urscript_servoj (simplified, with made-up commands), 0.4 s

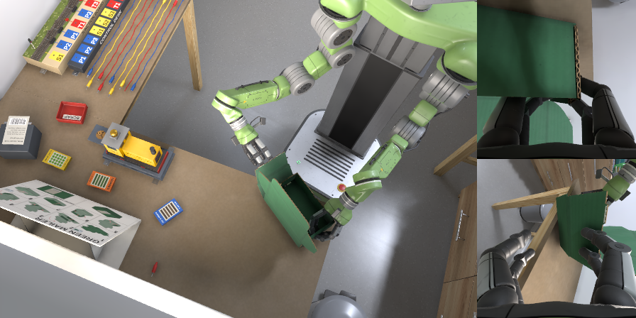R joints 30 -20 65 63 116 -141 -19, 484 -190 879, 26 81 -53, 27 46 84, 78, tips 18 -47 146, 18 47 147, -18 47 147, -18 -47 146. L joints -9 -28 65 77 26 -78 -73, 601 102 868, 73 -18 -67, 23 97 0, 3, tips 18 12 144, 18 -6 141, -18 -11 143, -18 8 142. Torso joints 617. Base. Camera 1019 27 2281, -33 -19 -92, -55 84 2
right: servoj([0.5222, -0.3422, 1.1331, 1.0967, 2.0265, -2.4589, -0.3300])
right: rq_move(98)
right: set_thumb([0.018, -0.047, 0.146])
right: set_index([0.018, 0.047, 0.147])
right: set_middle([-0.018, 0.047, 0.147])
right: set_ring([-0.018, -0.047, 0.146])
left: servoj([-0.1494, -0.4962, 1.1431, 1.3479, 0.4581, -1.3639, -1.2714])
left: rq_move(249)
left: set_thumb([0.018, 0.012, 0.144])
left: set_index([0.018, -0.006, 0.141])
left: set_middle([-0.018, -0.011, 0.143])
left: set_ring([-0.018, 0.008, 0.142])
set_torso([0.617])
set_base([0.000, 0.000, 0.0000])

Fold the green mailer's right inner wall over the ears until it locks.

right: servoj([0.4917, -0.3509, 1.1491, 1.1361, 1.9732, -2.4233, -0.3083])
right: rq_move(94)
right: set_thumb([0.018, -0.048, 0.147])
right: set_index([0.018, 0.048, 0.147])
left: servoj([-0.1500, -0.4949, 1.1309, 1.3364, 0.4546, -1.3601, -1.2737])
left: rq_move(255)
left: set_thumb([0.018, -0.008, 0.132])
left: set_index([0.018, 0.019, 0.126])
left: set_middle([-0.018, 0.020, 0.125])
left: set_ring([-0.018, -0.018, 0.126])
set_base([0.000, 0.000, 0.0002])
